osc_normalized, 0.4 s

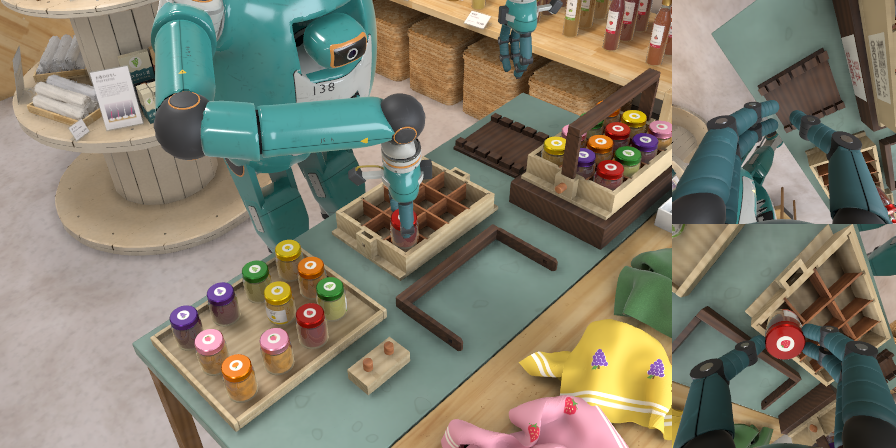R 457 -143 907, -15 16 -98, -76 61 22, 38, tips 0 -28 145, 12 27 146, -12 28 146. L 340 296 961, -1 0 -100, 87 -50 -1, 12, tips 0 15 146, 12 -14 147, -12 -14 146. Base. Camera 1131 -807 1711, -60 46 -65, 66 74 -8

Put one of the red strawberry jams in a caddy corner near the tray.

[-0.034, 0.029, -0.033, -0.145, -0.141, 0.012, 0.63, 0.000, 0.000, 0.000, 0.000, 0.000, 0.000, 0.000, 0.000, 0.000, 0.000, 0.000, 0.000, 0.000, 0.000, 0.000, 0.82, 0.000, 0.000, 0.000, 0.000, 0.000, 0.000, 0.000, 0.000, 0.000, 0.000, 0.000, 0.000]
